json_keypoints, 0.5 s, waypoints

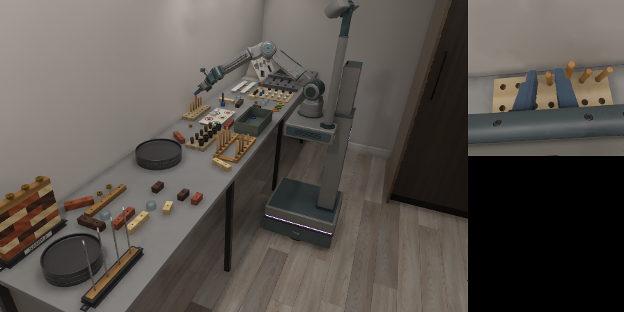R 825 120 159, 71 0 -70, -1 -100 0, 22. Base. Camera -290 2146 980, 33 -80 -50, -92 -39 3
{"arm": {"points": [740.0, 120.8, 243.3, 825.3, 141.3, 158.8, 825.0, 99.3, 158.7]}, "base": [0.0, 0.0, 0.000]}

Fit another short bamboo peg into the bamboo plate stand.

{"arm": {"points": [775.1, 119.5, 156.2, 860.3, 140.1, 71.6, 860.0, 98.1, 71.5]}}
